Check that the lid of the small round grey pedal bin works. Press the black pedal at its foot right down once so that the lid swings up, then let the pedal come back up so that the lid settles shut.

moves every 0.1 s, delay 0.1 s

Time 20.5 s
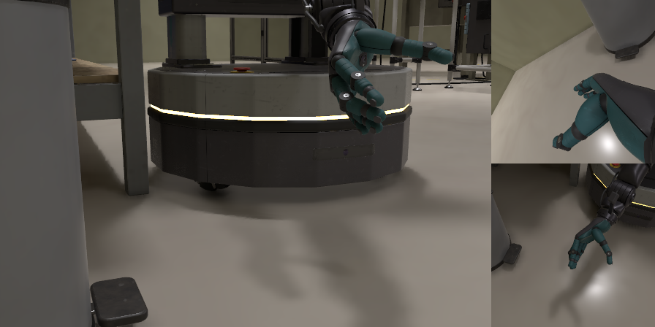C513 R545510395565527429425542448093t515490622i521603619m504605623r487605619l472601598e532474468

hold
Rt507504501i500503499m500501500
Rt534523501i501509496m500510498r500504498
Rt556553489i503523487m500522492r498514493l497504497
Rt550578469i505529479m500531485r497523486l494509493
Rt514586455i504525478m501534477r496528478l491515487
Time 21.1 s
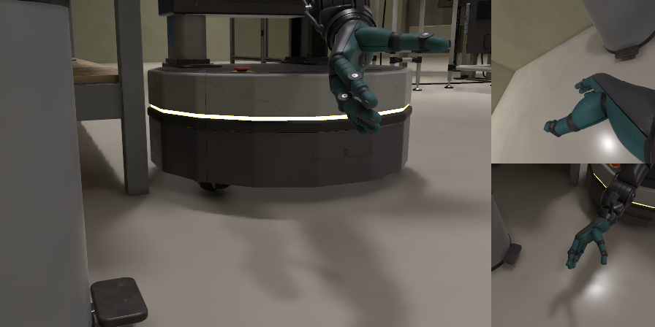C513 R545510395565527429425542448081t563525619i523620611m504621618r486615615l470604597e532474468

Rt485564462r497520483l492514485
Rt480532481i501503497m500508492l495506494
Rt488510496i500497503m500499500r499505495l498502497
Rt496496507i501490510m500477517r500493507l500498502
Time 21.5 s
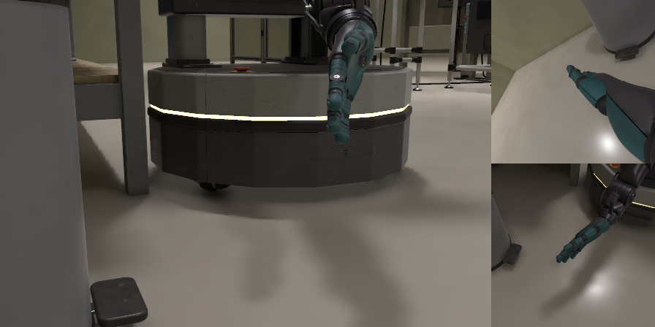C513 R545510395565527428425542448028t561600576i526638595m504648600r483639596l461618584e532474468

Rt490489514i503487511m500424521r502450524l502481514
Rt482483516i502478516m501397492r507404505l510439516
Rt476483511i501482512m501413461r508404471l517420490
Rm501456458r512440454l516435469
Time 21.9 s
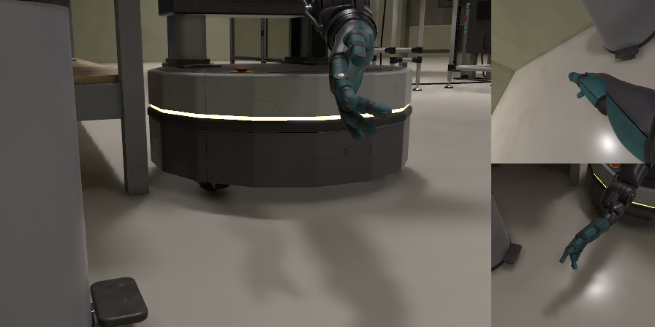C513 R545510395565527429425542448000t546587592i529619611m505555613r481563615l467576603e532474468

Rt491496500i500494503r506480468l513470465
Rt498497500m500497491r500495484
Rm500498493r500498492l502499492
R494500498502501500500t500498502r499499495
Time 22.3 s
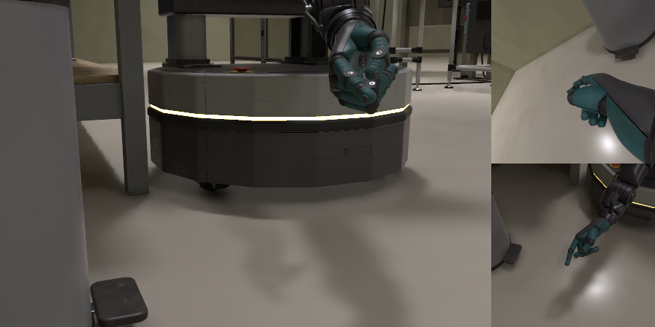C513 R545510395565527429425542448000t533580594i529610616m505530578r492527572l481529567e532474468

R485499496504502499500t500499501
R473497492507504499500t500499500
R460496488510507500500
R450495485513509500500
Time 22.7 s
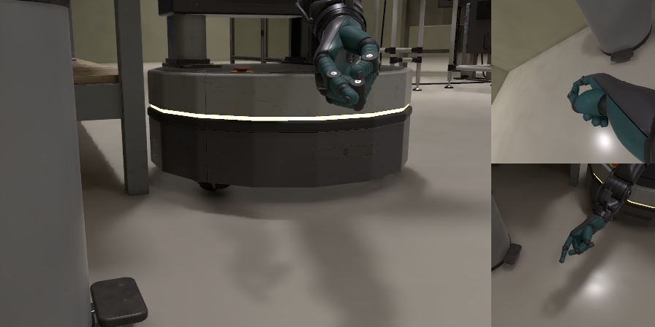C513 R536509393561532428423547456000t533578595i529610616m505529574r492526569l481529564e525469463

R445494484514511501500l501500500
R444494484514513502500
R445494484514514502500
R447494484513514503500
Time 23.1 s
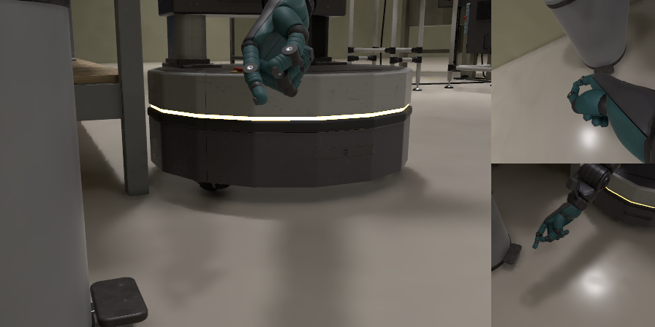C513 R515508387551546427418552476000t533578594i529610616m505529574r492526569l481529564e515462455

R449494484512514503500
R458496487510513503500
R470497490508510503500
R483498494505506503500
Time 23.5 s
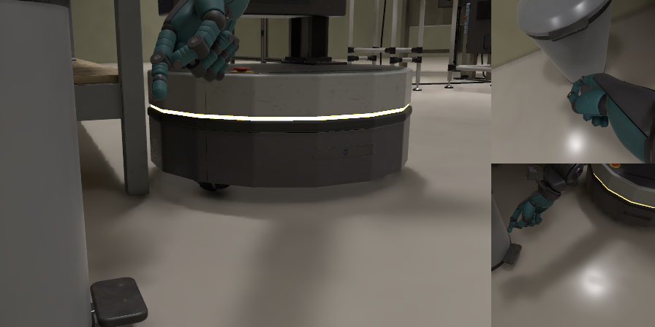C513 R492506380533562428414551505000t533578594i529610616m505529574r492526569l481529564e503454439

hold
R499500499
hold
hold
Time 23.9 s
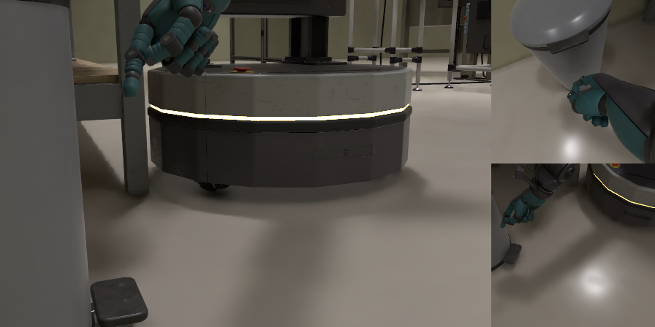C513 R488505379529564429413549509000t533578594i529610616m505529574r492526569l481529564e503454438

R501502500
R500507500e500507500
R500514500e500514500
R500519499e499519499
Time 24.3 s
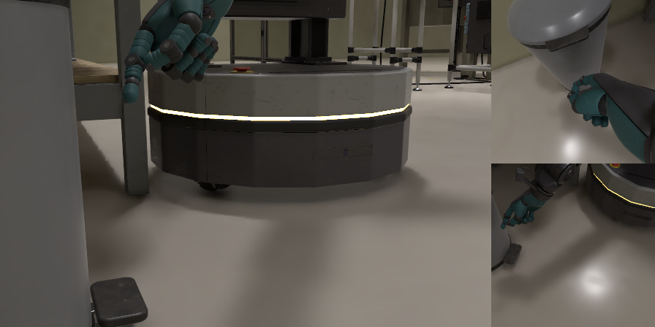C513 R488509379529564429413549509000t533578594i529610616m505529574r492526569l481529564e503458438

R500524499e499523499
R500529500e499527499
R500527500e500526500
R500523500e500523500
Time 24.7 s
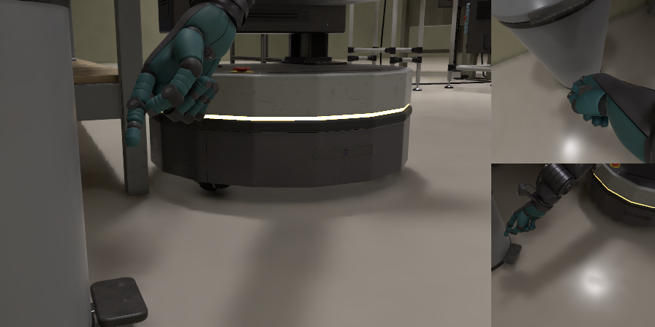C513 R488520379529564429413549509000t533578594i529610616m505529574r492526569l481529564e503469438

R500520500e500520500
R501521500e500521500
R501521500e500521500
R500522500e500522500
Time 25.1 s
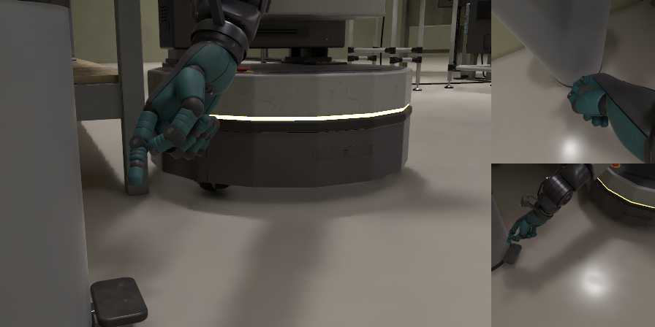C513 R489530379529564429413549509000t533578594i529610616m505529574r492526569l481529564e503478438

R500521500e499521500
R500520500e500520500
R500517500e500518500
R500512500e500512500
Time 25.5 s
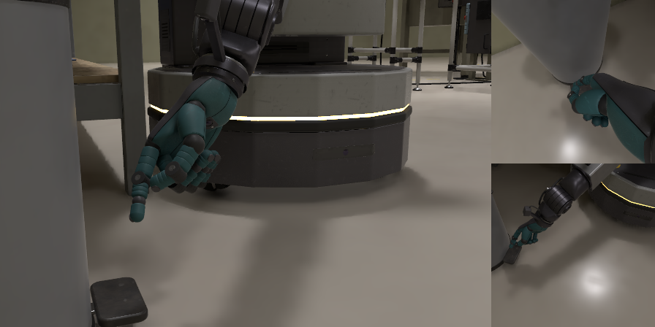C513 R489538379529564429413549509000t533578594i529610616m505529574r492526569l481529564e503485438

hold
hold
hold
hold
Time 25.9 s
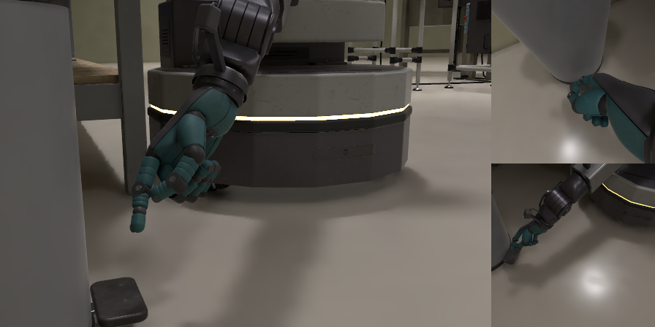C513 R489540379529564429413549509000t533578594i529610616m505529574r492526569l481529564e503488438

R497507501
R493515502
R491520502
R491523503
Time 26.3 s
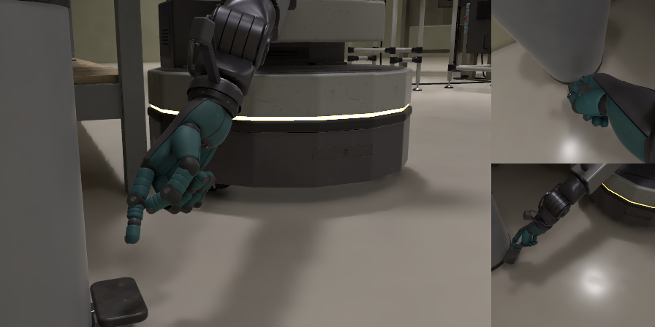C513 R486545379529564429413549509000t533578594i529610616m505529574r492526569l481529564e500493438

R493523502
R494523502500500499500
R496519501
R498517501
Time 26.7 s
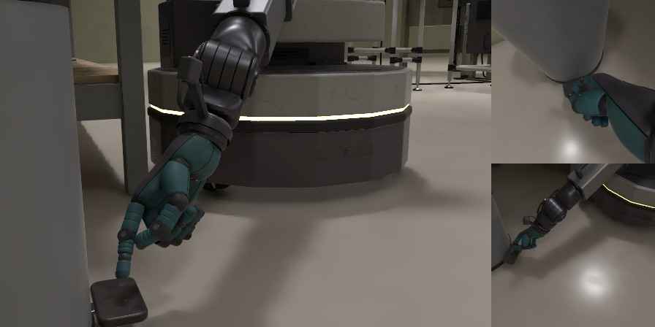C513 R483555380530564429414550509000t533578594i529610616m505529574r492526569l481529564e498501438

R500516500
R500515500
R500516501
R501519500i498502499
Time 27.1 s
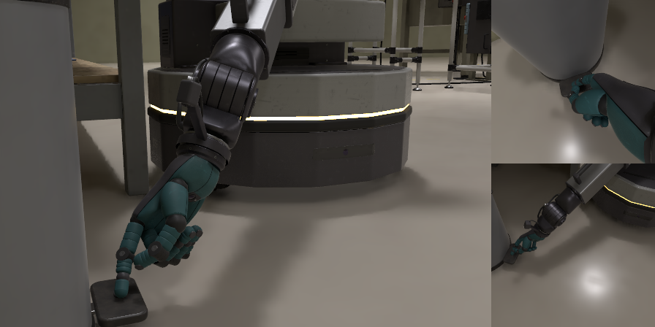C513 R483560380528564429413548509000t533578594i534606617m505529574r492526569l481529564e498506439

R502520499i495505498
R501520498i493506498
R501518498i491506499
R501516498i489507498
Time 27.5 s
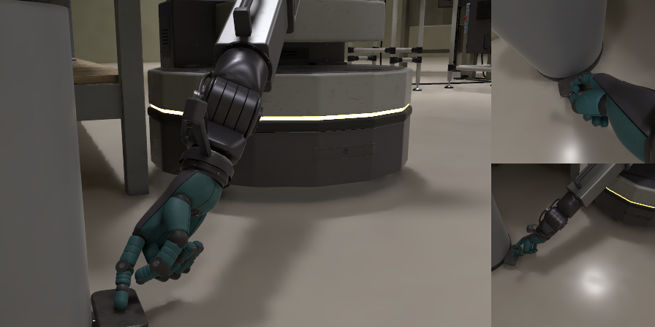C513 R483564380527564428412546509000t533578594i538606616m505529574r492526569l481529564e499511439

Ri488507498
Ri487508498
Ri488506498
R500505501i488506498
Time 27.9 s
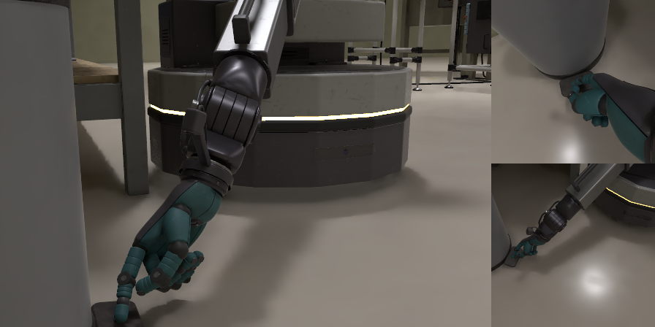C513 R483566380528564428412547508000t533578594i534609616m505529574r492526569l481529564e499512438

Ri488505498
R500502501i487506497
R500498501
R500495501i486505497
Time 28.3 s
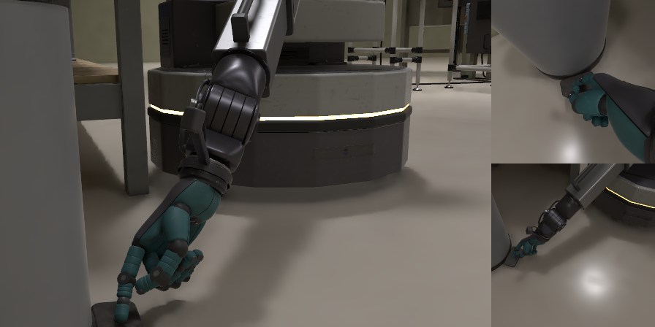C513 R483565380529564429412548508000t533578594i530610616m505529574r492526569l481529564e498512438

R500492501
R500490501i491503498
R501488500i496502499
R501487500i499502499
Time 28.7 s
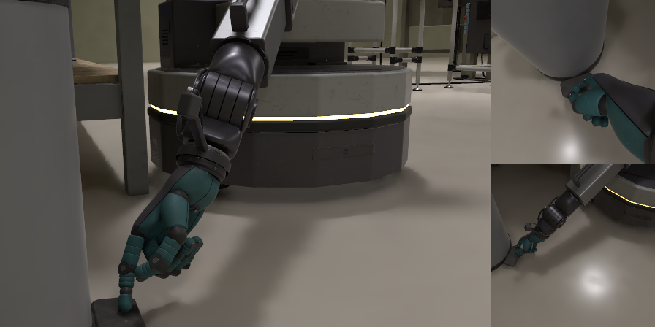C513 R483561380529564429413549509000t533578594i517615613m505529574r492526569l481529564e498508438

R500485500i502501500
R500483500i504499501
R502480502i505497502
R504474506i507495503
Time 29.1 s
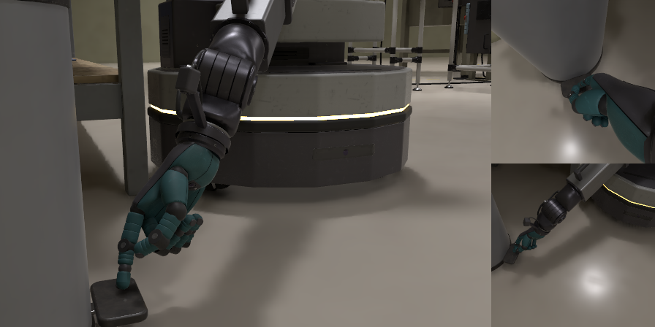C513 R483554380530564429414550509000t533578594i520615613m505529574r492526569l481529564e498502439

R507469512i506496502
R511468518i506497501
R514469523
R516472526
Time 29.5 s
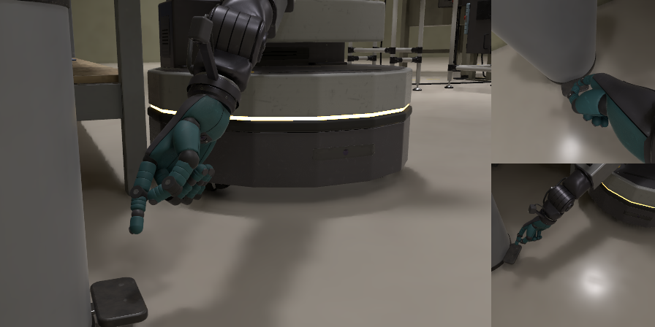C513 R488539388530564429414550509000t533578594i528610616m505529574r492526569l481529564e502487448

R517476526
R514482523
R511487518
R506493510
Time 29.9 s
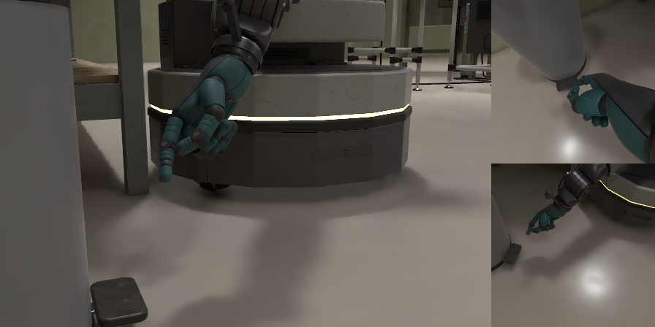C513 R493531398529564429414550509000t533578594i529610616m505529574r492526569l481529564e507480456

hold
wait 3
Rt500498502m500500501
Rt499484515i498499501m500504512r499500506l501500501
Rt493457527i495496502m500522536r498507527l499503515
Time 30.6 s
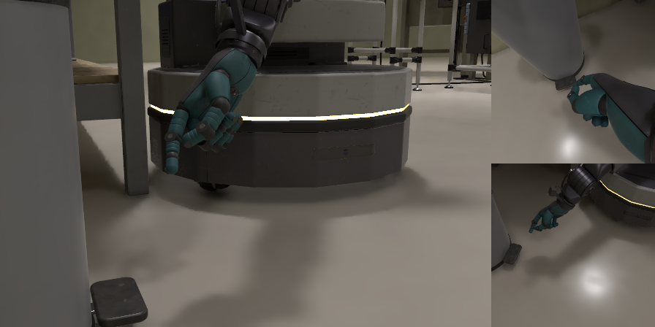C513 R494530400530564429414550509000t533578595i529610616m505529574r492526569l481529564e508478459

Rt488437526i494494503m499551546r496541551l495522535
Rt488438514i495495502m499567533r497565544l490554537
Rt488450501m499547513r498568520l490566518
Rm499527500r500537502l496550499
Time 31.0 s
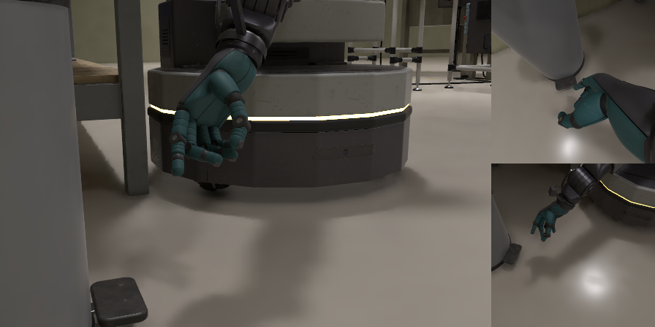C513 R494530400530564429414550509070t521510625i522604618m505587624r488575622l474564605e508479459

Rm500512499r500516497l501519495
Rr500508498l502507497
Rl500504498
hold
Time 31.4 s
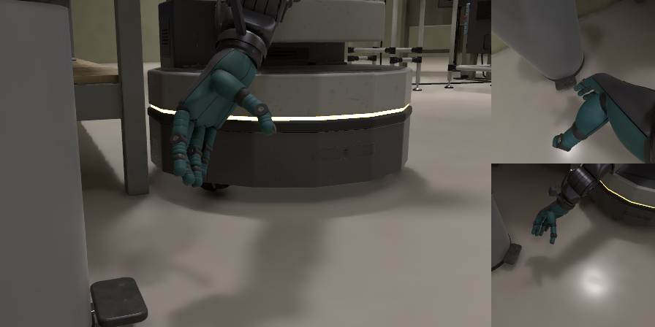C513 R494530400530564429414550509093t515490622i521603619m504604623r488603620l472599600e508479459

hold
hold
hold
hold
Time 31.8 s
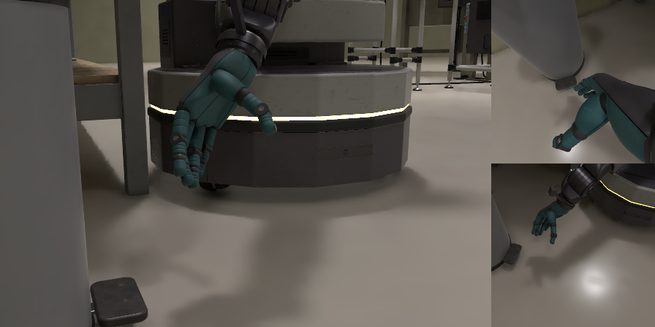C513 R494530400530564429414550509093t515490622i521603619m504605623r488605619l471601598e508479459

hold
hold
hold
hold
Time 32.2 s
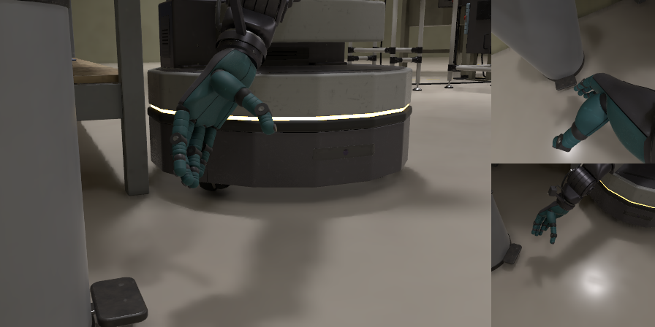C513 R494530400530564429414550509093t515490622i521603619m504605623r488605619l471601598e508479459

done
